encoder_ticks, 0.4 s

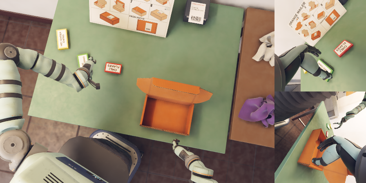R joints 81 91 -124 124 22 5 2, 348 -289 921, 45 -1 -89, 1 100 0, 34, tips 13 16 104, 18 62 106, 4 63 105. L joints 83 62 -115 118 52 -76 145, 440 253 899, -1 0 -100, -93 -37 1, 70, tips 12 2 104, 18 -80 105, 3 -80 105. Torso joints 327. Base. Camera 265 -107 2160, 15 9 -98, 51 -86 0
2964,3083,636,3458,2295,2105,2068,34,13,16,104,18,62,106,4,63,105,2995,2749,742,3390,2638,1188,3697,70,12,2,104,18,-80,105,3,-80,105,327,0,0,2048

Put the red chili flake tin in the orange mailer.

2966,3085,634,3460,2294,2105,2068,34,13,16,104,18,62,106,4,63,105,2987,2599,775,3171,2692,1264,3613,70,12,2,104,18,-81,105,3,-81,105,327,0,0,2048
